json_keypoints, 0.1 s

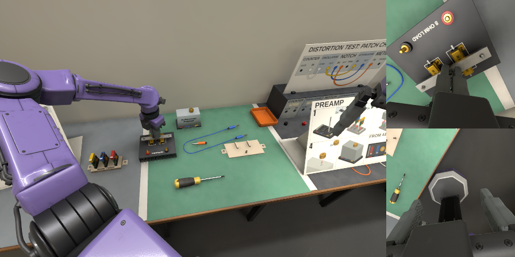R 477 -107 385, 0 0 -100, 0 -100 0, 94. L 418 473 69, 0 1 -100, -4 100 1, 8. Base. Head 36 46. Camera 115 48 622, 56 41 -72, 59 -81 0
{"right": {"points": [476.8, -106.8, 504.9, 476.9, -49.8, 384.9, 476.8, -163.8, 384.9]}, "left": {"points": [418.8, 472.2, 189.0, 417.9, 486.8, 69.0, 419.0, 459.2, 68.9]}, "base": [0.0, 0.0, 0.000], "head": [0.627, 0.799]}

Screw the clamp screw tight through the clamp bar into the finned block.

{"right": {"points": [476.9, -107.1, 504.8, 477.1, -50.1, 384.8, 476.9, -164.1, 384.8]}, "left": {"points": [418.8, 472.5, 188.8, 418.1, 497.7, 68.7, 420.0, 447.1, 68.8]}, "base": [0.0, 0.0, -0.001]}
